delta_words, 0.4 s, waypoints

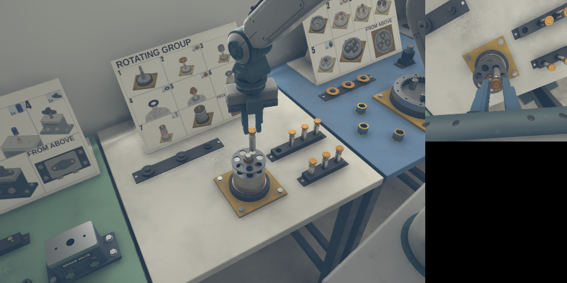R 43 547 608, 1 100 0, 99 -1 11, 20. Camera 746, -7 69 72, 100 10 0

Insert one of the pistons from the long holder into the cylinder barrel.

R right 1 down 18 away 3 tipaway 0 close 19
